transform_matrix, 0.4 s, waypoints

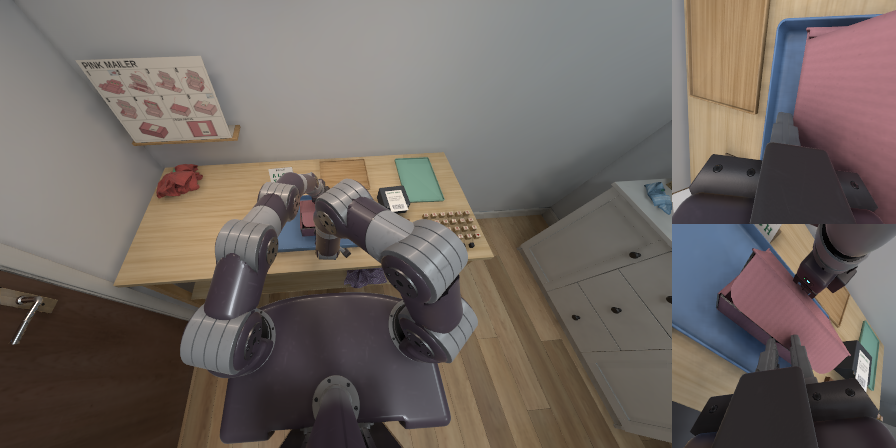R 464 4 929, 75 0 -66, 55 -55 63, 21. L 652 7 871, 39 -25 -88, -91 0 -41, 0. Base. Camera 11 -4 1682, 52 -3 -85, -6 -100 0
right matrix: 0.361 0.552 0.752 0.464 0.837 -0.548 0.000 0.004 0.412 0.629 -0.659 0.929; gripper: 0.021
left matrix: -0.107 -0.914 0.391 0.652 -0.967 0.004 -0.255 0.007 0.231 -0.405 -0.884 0.871; gripper: 0.000
base: 0.000 0.000 0.000

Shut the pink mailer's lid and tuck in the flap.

right matrix: 0.056 0.594 0.803 0.483 0.995 -0.096 0.002 0.004 0.078 0.799 -0.597 0.969; gripper: 0.042
left matrix: -0.108 -0.912 0.395 0.652 -0.967 0.004 -0.256 0.007 0.232 -0.410 -0.882 0.868
base: 0.000 0.001 0.000
